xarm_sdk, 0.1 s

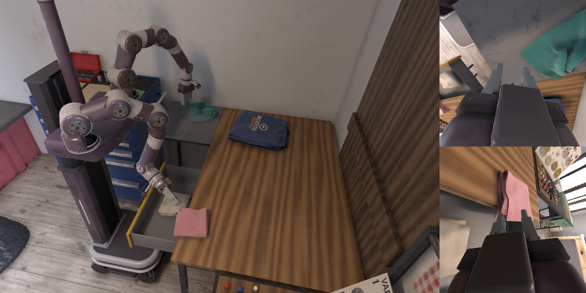R 408 -159 852, 79 -43 -44, 12 -60 79, 36. L 267 522 971, -3 -5 -100, 51 86 -6, 43. Base. Camera 721 -936 1865, -12 76 -64, 98 18 3
right.set_servo_cartesian([407.7, -158.8, 852.0, 119.2, -24.7, 48.0])
right.set_gripper_position(327)
left.set_servo_cartesian([267.2, 521.5, 970.5, -176.6, -0.1, 149.4])
left.set_gripper_position(388)
base.move(0.0, 0.0, 0.0)

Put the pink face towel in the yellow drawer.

right.set_servo_cartesian([398.1, -167.5, 847.7, 115.3, -21.8, 57.1])
right.set_gripper_position(363)
left.set_servo_cartesian([267.4, 521.3, 970.6, -176.7, -0.2, 149.4])
base.move(0.0, 0.1, 0.0)
